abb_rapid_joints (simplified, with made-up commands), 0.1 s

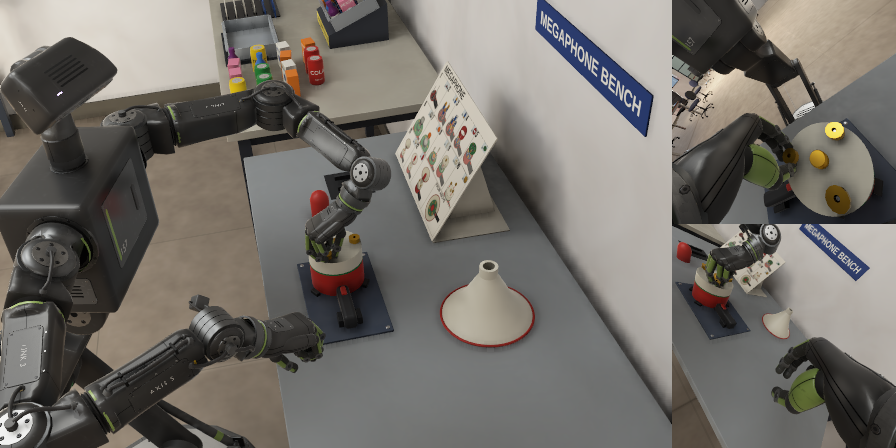R joints 61 75 -60 121 86 -46 -1, 448 -223 202, 14 15 -98, 70 68 21, 19, tips 15 30 124, 24 64 125, 6 64 125, -10 40 66, -21 39 59. L joints 89 31 -102 75 125 -96 -120, 441 162 119, -1 0 -100, 95 31 -1, 11, tips 15 -30 124, 23 -61 126, 6 -52 123, -10 -43 56, -22 -42 51. Torso joints 448. Base. Camera 683 -1133 1163, -13 80 -59, 99 10 -8
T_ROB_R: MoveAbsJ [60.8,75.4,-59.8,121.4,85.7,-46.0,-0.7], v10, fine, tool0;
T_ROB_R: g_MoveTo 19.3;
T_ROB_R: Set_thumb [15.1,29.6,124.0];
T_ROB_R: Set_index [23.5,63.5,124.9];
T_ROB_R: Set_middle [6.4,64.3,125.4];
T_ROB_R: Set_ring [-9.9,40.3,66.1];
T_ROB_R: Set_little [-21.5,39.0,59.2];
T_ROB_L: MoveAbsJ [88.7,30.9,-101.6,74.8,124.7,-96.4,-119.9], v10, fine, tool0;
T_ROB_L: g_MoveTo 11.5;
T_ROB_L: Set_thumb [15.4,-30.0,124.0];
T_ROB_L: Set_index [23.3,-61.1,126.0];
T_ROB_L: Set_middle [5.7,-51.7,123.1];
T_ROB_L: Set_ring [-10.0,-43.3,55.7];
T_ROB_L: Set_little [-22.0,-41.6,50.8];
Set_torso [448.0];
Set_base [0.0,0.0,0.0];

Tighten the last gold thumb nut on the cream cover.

T_ROB_R: MoveAbsJ [60.8,75.4,-59.8,121.6,85.6,-46.0,-0.5], v10, fine, tool0;
T_ROB_R: g_MoveTo 19.7;
T_ROB_R: Set_thumb [15.4,29.3,124.0];
T_ROB_R: Set_middle [6.4,64.2,125.4];
T_ROB_R: Set_ring [-9.9,40.4,66.2];
T_ROB_R: Set_little [-20.7,38.7,58.6];
T_ROB_L: MoveAbsJ [88.6,31.7,-101.7,75.8,124.3,-96.6,-120.4], v40, fine, tool0;
T_ROB_L: g_MoveTo 0.4;
T_ROB_L: Set_thumb [15.4,-34.4,122.5];
T_ROB_L: Set_index [22.9,-58.1,125.0];
T_ROB_L: Set_middle [5.7,-51.2,122.6];
T_ROB_L: Set_ring [-10.1,-43.5,55.6];
T_ROB_L: Set_little [-21.5,-41.7,51.1];
Set_base [0.0,-0.1,0.0];
